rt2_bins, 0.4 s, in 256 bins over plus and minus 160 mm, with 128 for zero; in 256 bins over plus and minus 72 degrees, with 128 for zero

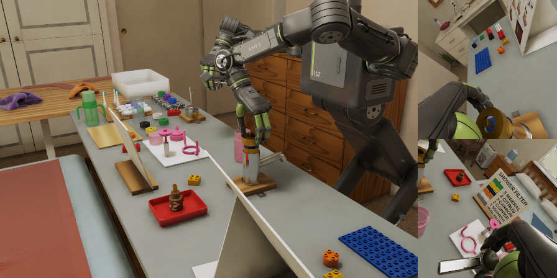R 395 -235 223, 1 0 -100, 92 40 1, 30, tips 15 24 124, 23 69 125, 6 68 126, -10 43 56, -22 42 50. L 463 117 159, 0 1 -100, 22 -98 -1, 46, tips 15 -16 124, 24 -77 125, 7 -77 125, -10 -43 56, -22 -42 51. Base. Camera 975 949 546, -39 -84 -37, -90 43 -4

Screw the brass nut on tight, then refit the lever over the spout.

0 128 128 128 128 128 128 215 128 128 128 128 128 128 128 127 127 128 128 128 128 128 128 130 127 127 128 128 128 173 128 128 128 128 128 128 128 128 128 128 128 128 128 128 128 128 128 128
